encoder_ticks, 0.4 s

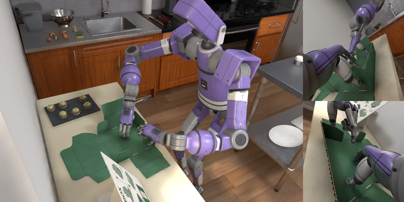R joints 90 38 -89 99 56 -45 23, 513 -37 867, 1 0 -100, 69 73 1, 60, tips 15 8 124, 21 84 125, 4 81 124, -12 84 122. L joints 38 32 -20 100 92 -52 -59, 489 70 906, 23 -52 -82, -33 75 -57, 51, tips 15 -1 124, 15 -91 125, 6 -44 74, -10 -41 66. Torso joints 457. Base. Camera 947 782 1772, -46 -65 -60, -84 54 5
3071,2479,1033,3175,2682,1541,2312,60,15,8,124,21,84,125,4,81,124,-12,84,122,2480,2415,1819,3180,3092,1455,1382,51,15,-1,124,15,-91,125,6,-44,74,-10,-41,66,457,0,0,2048

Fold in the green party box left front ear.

3057,2478,1026,3164,2672,1555,2308,45,15,14,125,21,82,125,4,82,125,-12,83,122,2452,2400,1777,3260,3022,1485,1444,48,15,-4,124,15,-91,125,6,-44,74,-10,-41,66,457,0,0,2048
